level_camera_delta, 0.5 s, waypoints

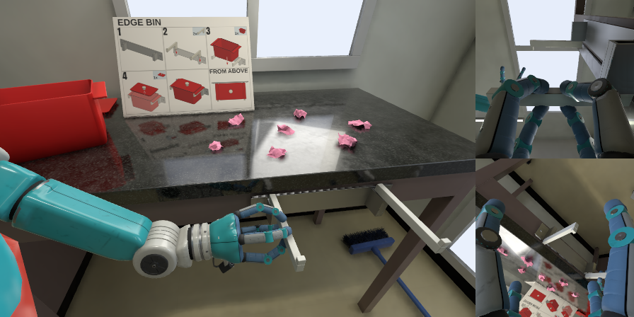R 403 167 138, -7 85 52, -99 0 -13, 126, tips 0 -73 123, 72 0 123, 0 72 123, -72 0 123. L 78 317 242, 99 -5 13, -6 71 70, 22, tips 0 17 121, 18 0 122, 0 -19 122, -18 0 122. Base. Head 40 34. Camera 1131, 0 56 83, 100 0 0

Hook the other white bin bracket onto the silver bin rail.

R500500501i500500500r500500500 L495500500499500500507t500504500i504500500m500496500r496500500 B500500500
